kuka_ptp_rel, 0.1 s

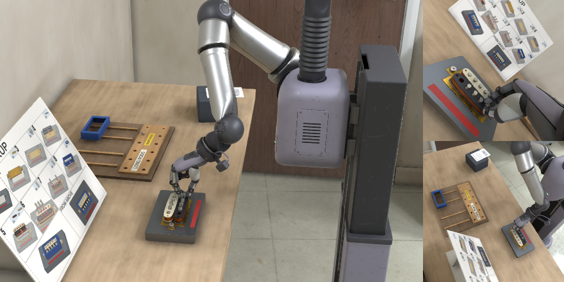R joints 130 -3 62 129 72 67 -43, 341 103 908, 5 2 -100, 100 -1 5, 4, tips 12 30 105, 20 46 106, 6 46 106, -9 36 48. Torso joints 737. Base. Camera 120 1548 1809, 9 -88 -46, -99 -11 1

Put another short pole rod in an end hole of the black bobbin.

PTP_REL {A1 0.70, A2 0.73, A3 0.67, A4 0.25, A5 0.93, A6 0.09, A7 -0.85}
GRIP(9.1)
SET_thumb({thumb_x 0.0, thumb_y -1.3, thumb_z 0.1})
SET_index({index_x 0.1, index_y 1.7, index_z 0.1})
SET_middle({middle_x 0.0, middle_y 1.7, middle_z 0.1})
